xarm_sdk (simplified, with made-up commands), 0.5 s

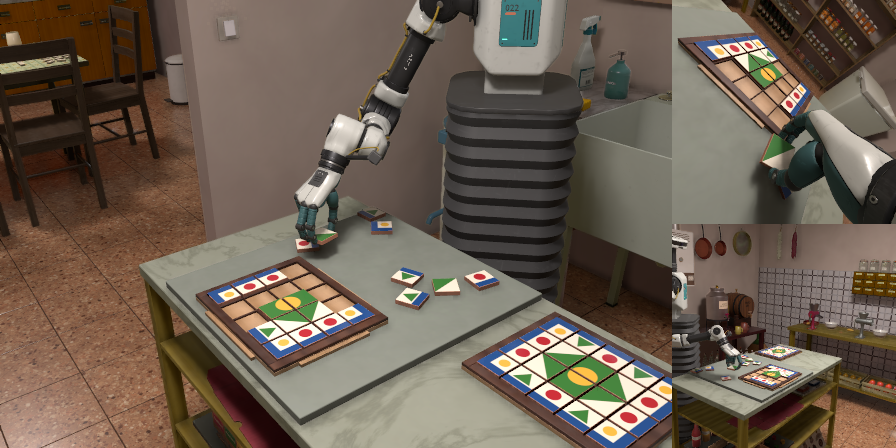R 417 -403 78, -1 0 -100, 86 -51 -1, 46, tips 15 16 125, 24 77 125, 7 77 125, -10 42 56, -22 42 51. Base. Camera 1690 -72 751, -87 -20 -45, -21 98 -3
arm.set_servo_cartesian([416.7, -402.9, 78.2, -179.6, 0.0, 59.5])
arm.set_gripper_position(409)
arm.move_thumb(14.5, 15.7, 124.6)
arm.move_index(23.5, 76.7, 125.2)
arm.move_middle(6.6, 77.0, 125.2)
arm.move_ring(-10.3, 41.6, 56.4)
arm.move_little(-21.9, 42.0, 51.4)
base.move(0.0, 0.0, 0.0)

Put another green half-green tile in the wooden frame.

arm.set_servo_cartesian([529.5, -427.5, 77.4, -180.0, 0.0, 53.6])
arm.set_gripper_position(280)
arm.move_thumb(15.5, 27.6, 122.8)
arm.move_index(23.4, 70.4, 124.4)
arm.move_middle(6.4, 71.6, 124.1)
arm.move_ring(-10.2, 43.6, 55.4)
arm.move_little(-21.3, 41.2, 52.0)
